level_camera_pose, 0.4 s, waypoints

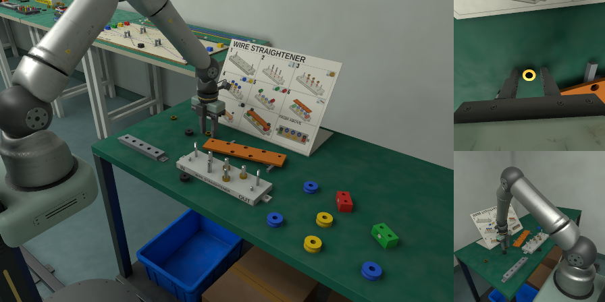R -56 613 1081, 0 100 0, 79 0 -62, 38. Base. Camera 627, 1 54 84, 100 -1 0
R486653520500600500579500438038 B500500500

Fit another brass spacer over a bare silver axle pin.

R486653520500600500579500438000
